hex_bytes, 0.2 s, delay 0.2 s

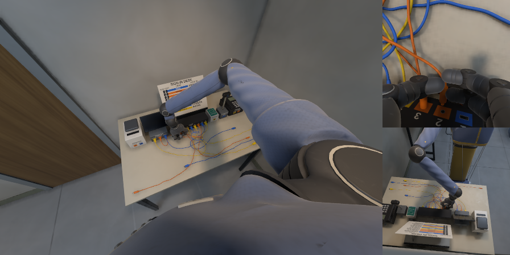R -83 915 612, 21 96 17, -89 26 -38, 0, tips 0 -14 160, 15 2 160, -15 10 161. Base. Camera 937, 0 79 61, 100 0 0

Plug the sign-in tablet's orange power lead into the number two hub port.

7F28047F68037F17F5FFF800800800800800800800800800800800800
